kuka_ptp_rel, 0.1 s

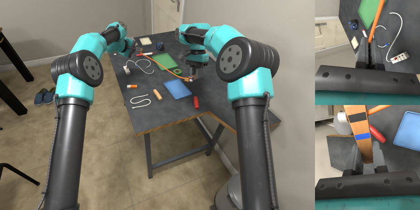R joints -13 54 60 -14 93 65, 710 -169 1003, -37 -2 -93, 66 70 -28, 21. L joints -4 60 44 27 39 28, 922 149 1012, 60 -56 -57, -42 38 -82, 3. Camera 49 2 1500, 67 2 -74, 3 -100 0

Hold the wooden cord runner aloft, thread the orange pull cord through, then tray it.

R: GRIP(0.5)
L: PTP_REL {A1 0.01, A2 0.12, A3 -0.30, A4 -0.08, A5 0.17, A6 0.10}
L: GRIP(0.8)
